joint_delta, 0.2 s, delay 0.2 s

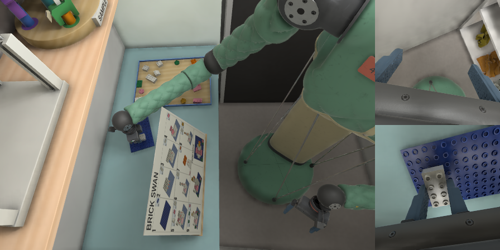R joints -8 31 19 94 32 -95 22, 519 -668 50, -1 0 -100, -58 -82 0, 30. L joints -17 36 -46 121 -16 -66 61, 362 144 -11, 50 0 -86, 0 -100 0, 110. Torso joints 916. Base. Camera 595 -147 1049, -26 -33 -91, -62 77 -11

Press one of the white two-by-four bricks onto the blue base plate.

R501496494487495516495471 B500500500
